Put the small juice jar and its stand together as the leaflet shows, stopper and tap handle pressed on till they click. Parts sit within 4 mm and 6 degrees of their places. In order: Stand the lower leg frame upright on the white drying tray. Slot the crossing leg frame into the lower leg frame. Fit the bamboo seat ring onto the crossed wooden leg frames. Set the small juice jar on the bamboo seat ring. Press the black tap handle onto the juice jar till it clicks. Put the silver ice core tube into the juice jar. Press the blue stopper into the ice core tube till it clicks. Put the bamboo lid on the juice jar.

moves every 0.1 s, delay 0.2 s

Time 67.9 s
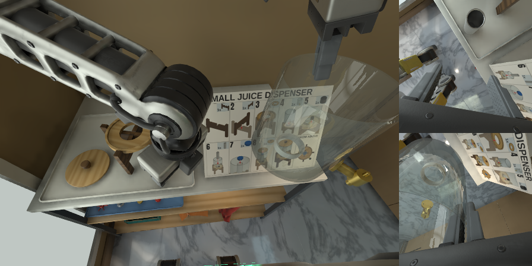C552 R555541316530595492525500597005e600488282 L490583291484598514564500577070e433507304 E497552

hold
hold
hold
L500500500 B500500503
B499500510
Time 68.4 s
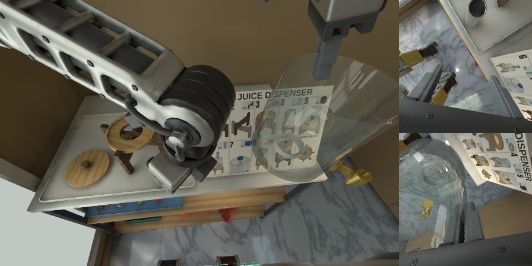C552 R555541316530595492525500597005e600488282 L493582289485598513564500577070e436506304 E497552

B497500522
B496500534
B494500545
R498497499 L499500500 B493500554
B492499563
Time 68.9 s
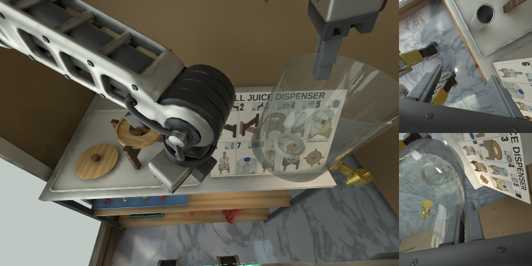C552 R555541316530595492525500597005e600488282 L493582289485598513564500577070e436506304 E497552

B492499570
R499497499 B491499575
L499500499 B491500578
B490500579
B490499579
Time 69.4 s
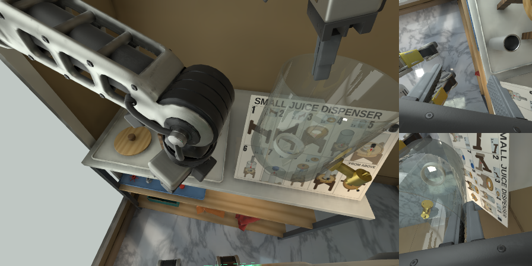C552 R554541316530595492525500597005e600488282 L492582289485598513564500577070e435506304 E497552

B491499577
R500497498498500501500 B491499574
R499497499 B492500568
B493500561
B494500552
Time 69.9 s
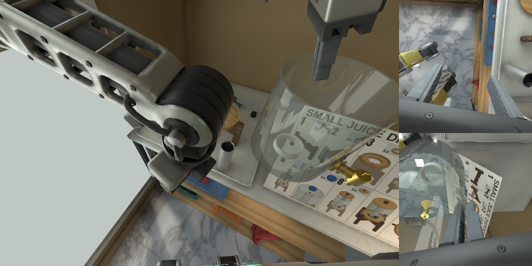C552 R554542316530595492525500597005e600488282 L492582289485598513564500577070e435506304 E497552

B495499542
R501497499 L501499500 B496499531
B497500519
B499500508
R500497498 L500500500
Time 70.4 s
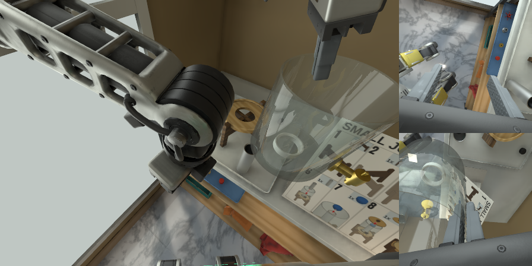C552 R555541316530595492525500597005e600488282 L493582289485598513564500577070e436506304 E497552

hold
hold
hold
hold
hold
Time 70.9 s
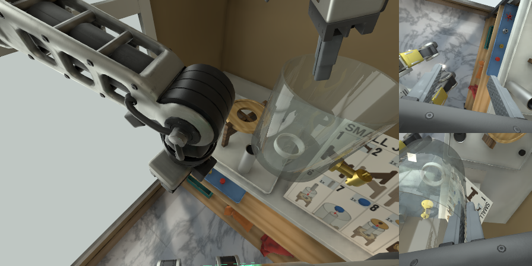C552 R555541315530595492525500597005e600488282 L493582289485598513564500577070e436506304 E497552

hold
B502500501
B505500502
R499497500 B507500502
B506500502
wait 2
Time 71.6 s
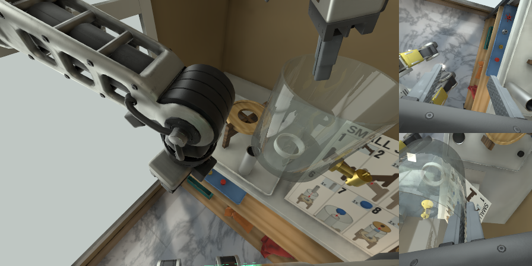C552 R555541316530595492525500597005e600488282 L493582289485598513564500577070e436506304 E497552

hold
B501500500
hold
B502500501
B502500501
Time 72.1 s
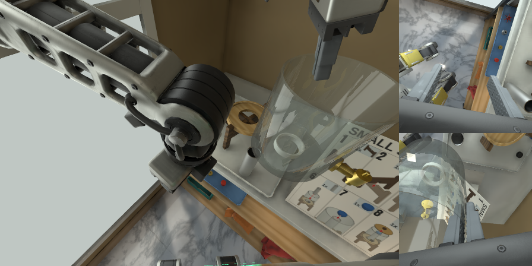C552 R555541316530595492525500597005e600488282 L493582289485598513564500577070e436506304 E497551

B503500501
B503500501
B504500501
B504500501
B504500501
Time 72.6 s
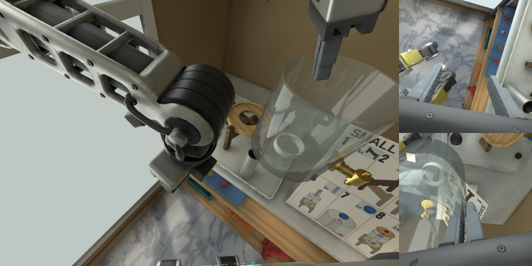C552 R555541316530595492525500597005e600488282 L493582289485598513564500577070e436506304 E497552

B504500502
B504500502
B505500502
B505500501
B505500501
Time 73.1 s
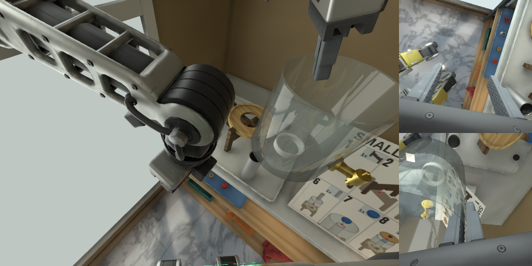C552 R555541316530595492525500597005e600488283 L493582289485598513564500577070e436506304 E497552

B505500502
B505500502
B505500502
B506500502
B506500502
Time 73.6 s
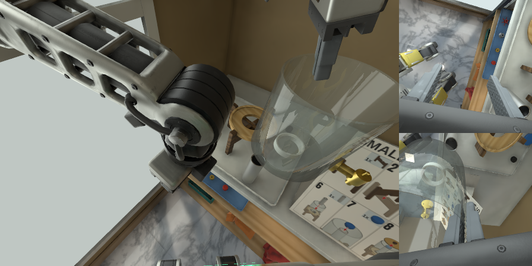C552 R555541316530595492525500597005e600488283 L493582289485598513564500577070e436506304 E497552

B506500502
B505500502
B505500502
B505500502
B505500502
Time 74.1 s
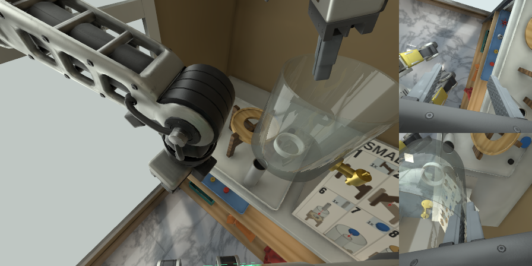C552 R555541316530595492525500597005e600488283 L493582289485598513564500577070e436506304 E497552

B505500501
B505500501
B505500502
B505500502
B504500501
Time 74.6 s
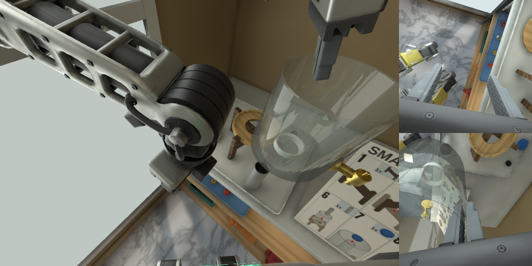C552 R555541316530595492525500597005e600488283 L493582289485598513564500577070e435506304 E497552

B504500501
B504500502
B504500502
hold
B502500500
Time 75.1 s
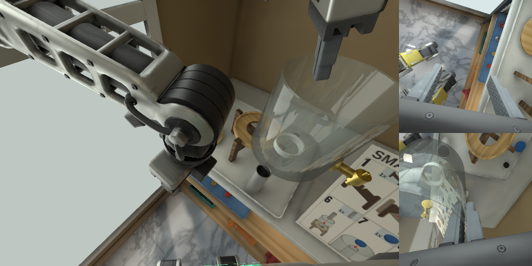C552 R555541316530595492525500597005e600488283 L493582289485598513564500577070e436506304 E497551

B502500500
hold
B502500501
hold
hold
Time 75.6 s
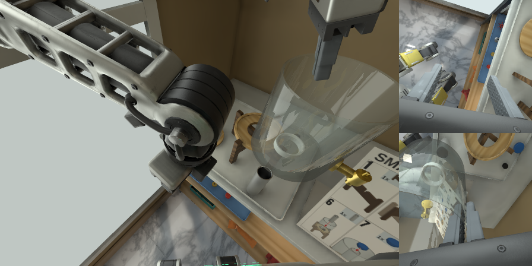C552 R555541316530595492525500597005e600488282 L493582289485598513564500577070e436506304 E497552

hold
hold
R498502508497496500500
R497508519497492500500
R496516530497489500500
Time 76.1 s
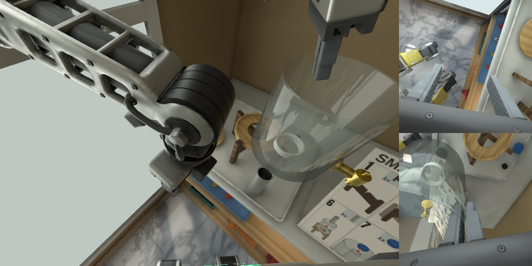C552 R555542316530595492524500597005e600489283 L493582289485598513564500577070e436506304 E497552

R496520537497486500500
R495524542497483500500
R494526545497481500500e482513521
R494527547497481500500e479514521
R494526547497481499500e478517521
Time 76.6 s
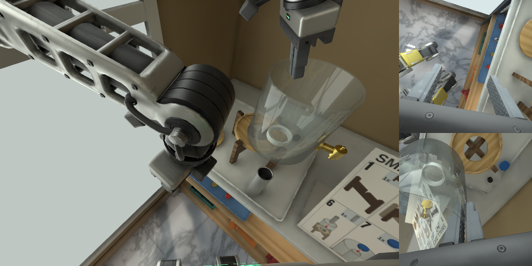C552 R553553335532595499498501600005e593495294 L493582289485598513564500577070e436506304 E497552

R494525543497482499500e478518520
R495524537497485499500
R497520525497490499500
R498516512497495499500
R499507503
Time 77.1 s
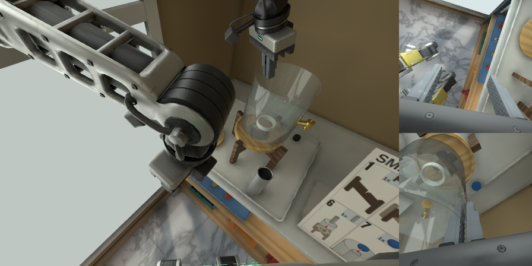C552 R551568358531595508467502594005e583504303 L493582289485598513564500577070e436506304 E497551

hold
hold
hold
R500497499498500498500
hold
R500498498
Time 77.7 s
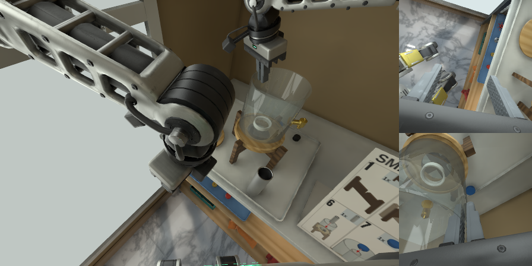C552 R550572360530595508465503594005e582506304 L493582289485598513564500577070e436506304 E497552

R499499498498499498500
R499503498
R499506498
R500507499
R500506499
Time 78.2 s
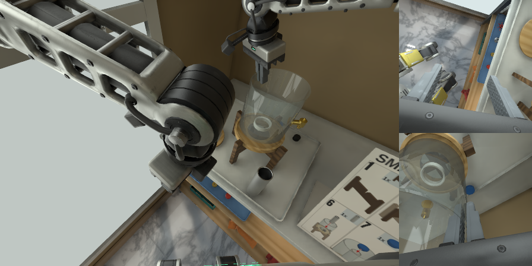C552 R550574360532594509464503593005e582507304 L493582289485598513564500577070e436506304 E497552

R500505498497500498500
R499503498
R500501499498501499500
R500499499499502500500
R500499498500502501500
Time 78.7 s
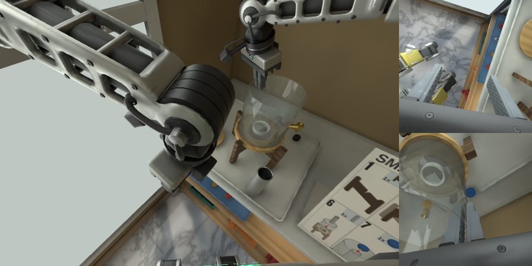C552 R550579360532594509464504593005e582509305 L493582289485598513564500577070e436506304 E497552

R499500499500501501500
R498500499500501501500
R499500499499501500500
hold
hold
